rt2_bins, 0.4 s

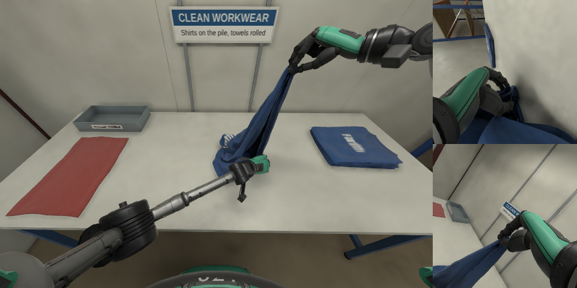R 540 -210 1264, 45 45 -77, 53 55 64, 0, tips 12 36 125, 23 44 124, 7 51 127, -10 43 56, -22 42 51. L 535 -182 845, 79 -1 -61, 2 100 0, 34, tips 15 -20 124, 24 -69 125, 6 -69 125, -10 -40 66, -21 -39 60. Base. Head 0 43. Camera 98 0 1409, 71 0 -71, 0 -100 0

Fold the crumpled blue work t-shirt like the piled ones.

0 128 128 128 128 128 128 255 128 128 128 128 128 128 128 128 128 128 128 128 128 128 128 128 128 128 128 128 128 204 128 123 128 128 133 128 128 133 128 128 128 128 128 128 128 128 128 128 128 128
